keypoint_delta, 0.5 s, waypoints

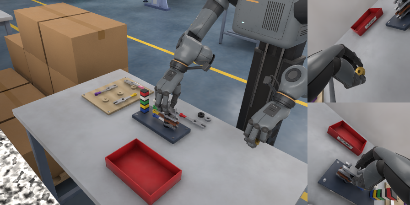R 63 522 771, 0 100 0, -71 1 -71, 18, tips 17 29 123, 25 65 124, 6 63 124, -13 40 63. L 332 544 628, -1 100 0, 82 1 57, 21, tips 16 -26 123, 25 -65 125, 6 -64 125, -14 -42 56. Base. Camera 619, 1 55 84, 100 -2 0

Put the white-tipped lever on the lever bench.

R501437507490500489511500510t501513496i499492498m500492497r500501495 L500500500488499492513499509t502484496i499509497m500507498r500500500 B500500500
